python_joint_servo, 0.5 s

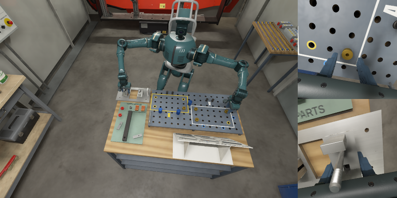R joints 104 46 -122 86 -78 68 13, 517 -294 854, 1 0 -100, 38 -93 0, 45. L joints 110 102 -108 97 -94 92 -72, 310 576 903, 0 0 -100, -93 -38 0, 46. Torso joints 348. Base. Camera 1129 314 1915, -49 -29 -82, -48 88 -3
right.servo_j([1.810, 0.804, -2.132, 1.502, -1.368, 1.195, 0.226])
right.gripper.move(0.045)
left.servo_j([1.913, 1.773, -1.882, 1.699, -1.636, 1.602, -1.248])
left.gripper.move(0.046)
torso.move(0.348)
base.move(0.000, 0.000, 0.000)

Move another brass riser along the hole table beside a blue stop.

right.servo_j([1.814, 0.801, -2.132, 1.502, -1.366, 1.204, 0.227])
right.gripper.move(0.035)
left.servo_j([1.885, 1.773, -1.913, 1.696, -1.638, 1.544, -1.250])
